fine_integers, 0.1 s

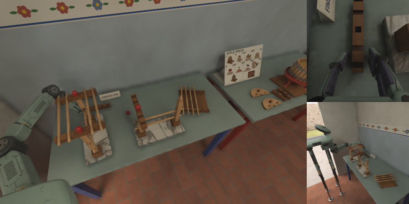R 865 -92 776, -5 -47 -88, -100 10 0, 52. Base. Camera 95 -307 1590, 59 -26 -76, -40 -92 0
86497,-9200,77572,18412,-20289,4589,5178,0,0,0

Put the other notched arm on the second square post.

86512,-9192,77146,18393,-20368,4588,5179,-23,-16,-3
